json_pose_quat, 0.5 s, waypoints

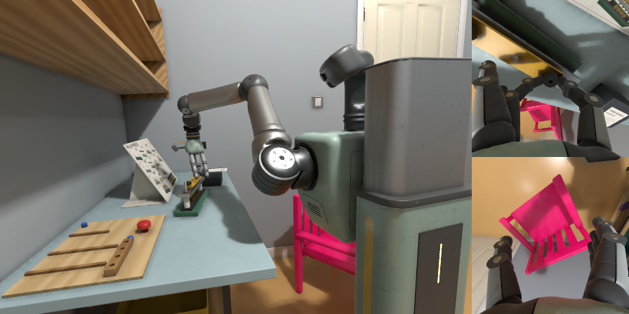R 485 -430 134, 0 0 -100, 0 100 0, 126, tips 0 -75 145, 23 74 147, 0 74 147, -23 74 147. L 541 400 121, 0 0 -100, 99 17 0, 20, tips 0 20 145, 23 -89 140, 0 -17 146, -23 -83 143. Base. Camera -491 492 338, 95 -26 -15, -27 -96 -6
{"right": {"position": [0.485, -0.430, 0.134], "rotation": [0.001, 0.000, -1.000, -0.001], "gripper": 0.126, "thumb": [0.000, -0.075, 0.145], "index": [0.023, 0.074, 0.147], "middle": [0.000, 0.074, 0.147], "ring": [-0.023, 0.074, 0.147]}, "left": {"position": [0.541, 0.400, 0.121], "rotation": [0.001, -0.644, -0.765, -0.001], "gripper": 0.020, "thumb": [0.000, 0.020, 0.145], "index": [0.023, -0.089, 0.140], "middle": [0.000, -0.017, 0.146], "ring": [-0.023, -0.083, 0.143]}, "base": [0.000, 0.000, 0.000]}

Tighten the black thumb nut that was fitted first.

{"left": {"position": [0.541, 0.399, 0.120], "rotation": [-0.001, -0.458, -0.889, -0.002], "gripper": 0.023, "thumb": [0.000, 0.021, 0.145], "middle": [0.000, -0.019, 0.146], "ring": [-0.023, -0.082, 0.143]}}
